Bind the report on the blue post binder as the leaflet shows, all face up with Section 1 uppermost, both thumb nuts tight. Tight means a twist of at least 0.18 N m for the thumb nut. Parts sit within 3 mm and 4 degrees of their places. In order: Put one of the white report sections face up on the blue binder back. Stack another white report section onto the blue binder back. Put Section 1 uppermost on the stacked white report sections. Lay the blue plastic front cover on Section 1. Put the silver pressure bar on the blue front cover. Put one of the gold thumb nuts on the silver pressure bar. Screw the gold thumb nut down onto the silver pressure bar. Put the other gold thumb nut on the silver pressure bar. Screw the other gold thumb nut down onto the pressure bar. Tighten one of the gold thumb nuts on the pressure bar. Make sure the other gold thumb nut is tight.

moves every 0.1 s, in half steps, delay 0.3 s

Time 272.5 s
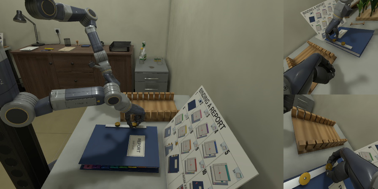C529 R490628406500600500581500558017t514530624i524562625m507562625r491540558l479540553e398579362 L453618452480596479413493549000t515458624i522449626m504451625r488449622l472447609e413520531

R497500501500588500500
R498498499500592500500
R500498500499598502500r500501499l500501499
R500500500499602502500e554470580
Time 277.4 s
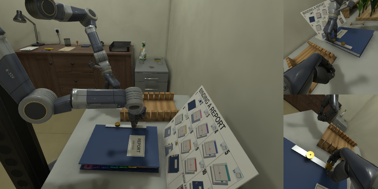C529 R490628406500600500509500600017t515531624i524564625m505562624r490540563l479539557e417572358 L453618452480596479413493549000t515458624i522449626m504451625r488449622l472447609e413520531

Rt503522492i498488496m500492497l500500498
Rt503525491i498487496m500490496r500501498l500501498 Li499502499
Rr500501498l500501498 Lt514492498i501489503m500492503r499498501
Lt536479490i504453501m498464508r498485504l497493501
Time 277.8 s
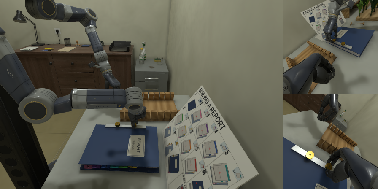C529 R490628406500600500509500600017t515530624i524564625m506562624r490540559l479540554e418572358 L453618452480596479413493549000t515458624i522449626m504451625r488449622l472447609e413520531

Rr499501499l500501499 Lt545466476i506425484m499432500r495452503l488473501
Lt532458464i503430471m501419482r496428489l487450491
Lt509459460m502438473r498432475l491446480
Rr500502499 Lt492471473m502466476r500456473l497464480
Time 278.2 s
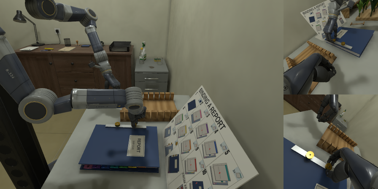C529 R490628406500600500509500600017t515530624i524564625m506562624r490541557l478541552e418572358 L453618452480596479413493549009t542445619i524417629m502426632r486439625l470443610e413520531

Lt496488487i500494494r500484487l499486489
Lt497500501i496509508m500506504r500497498l501496496
Lt497516511i491538521m499546522r501524515l502509507
Lt487530514i492569521m500591505r504575513l508543514
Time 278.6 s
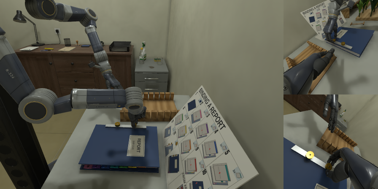C529 R490628406500600500509500600017t515530624i524564625m506562624r490542556l478542551e417572358 L453618452480596479413493549029t562401577i526364605m504352608r483363605l458386594e413520531

Lt475541506i496567510m502590465r507594475l516572491
Lt470540495i500545498m503554449r506567449l516562462
Lr503524460
Lt488515497l505504479
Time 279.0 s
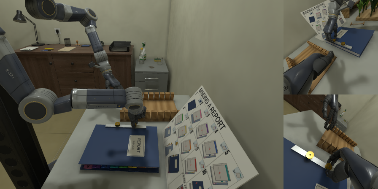C529 R490628406500600500509500600017t515530624i524564625m506562624r490543556l478542551e417572358 L453618452480596479413493549000t549420588i516421629m504425620r485416619l462415605e413520531

Lt495504498i501503499r500500494l501500494
Rt504526490i498486495 L497500496t498502499i501503499l500500496
L495498488504492497500t499501498
L493496480508486493500
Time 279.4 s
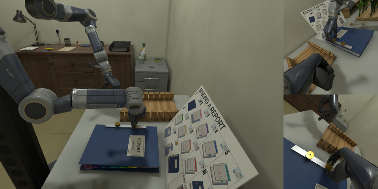C529 R490628406500600500509500600017t515530624i524564625m506562624r490543556l478542551e417572358 L453618452480596479413493549000t524454583i517449626m506456575r490461571l478461564e413520531

L492496473512480491500t499500499i499499500
L493494467513474489500t499500499
L494492465514470487500
L495494463517470486500i500498501
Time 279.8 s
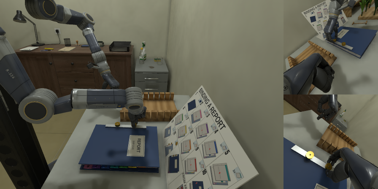C529 R490628406500600500509500600017t515530624i524564625m506562624r490543556l478542551e417572358 L453618449483597480411494544000t522456581i518453624m506457574r490460566l478461560e405529532

L493494462517470486500i500498501
L493494462517472486500
L492496461515472485500
L491498458512474482500
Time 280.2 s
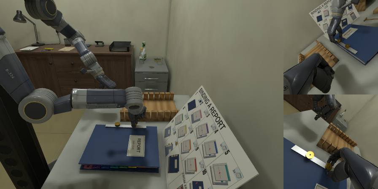C529 R490628406500600500509500600017t515530624i524564625m506562624r490543556l478542551e418572358 L452617442496599489403499523000t522456580i518454624m506457574r490460566l478461560e391552523

L489498458512476477500e512542436
L485500456512480474500e524532443
L485504456509484471500e524526447
L485506457507488467500e521520450
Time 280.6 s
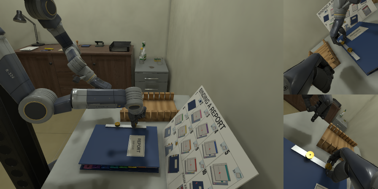C529 R490628406500600500509500600017t515530624i524564625m506562624r490543556l478542551e418572358 L451616434509600499400509502000t521456580i518452625m506457574r490460566l478461560e387567507

L484506459505492466500e519516456
L483506461503496465500e516514458
L483508464503498465500e508514456
L483510464503500465500e500516454
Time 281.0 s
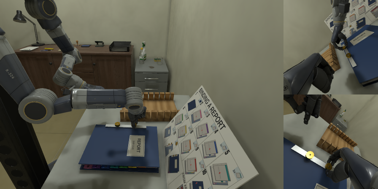C529 R490628406500600500509500600017t515530624i524564625m506562624r490543556l478542551e418572359 L449617425530595508405531490000t521456580i518452625m506457574r490460566l478461560e392573495

L483510464501500464500e487516452
L483510464501500464500e473516449
L483510464503500465500
L484514466502500467500
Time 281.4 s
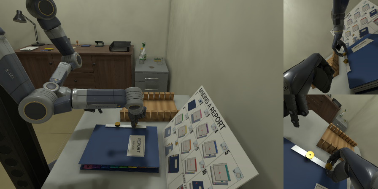C529 R490628406500600500509500600017t515530624i524564625m506562624r490543556l478542551e418572358 L447618415557581511419558490000t521456580i518452625m506457574r490460566l478461560e393577482

L488524473501500473500
L490534481502500480500
L492540489
L496538495499502497500
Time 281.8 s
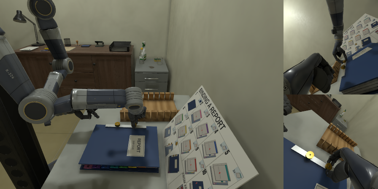C529 R490628406500600500509500600017t515531624i524564625m506562624r490543556l478542551e418572359 L444621408576564513437577490000t521456580i518452625m506457574r490460566l478461560e378580469

L498532499
L499528502
L499524502
L498520499
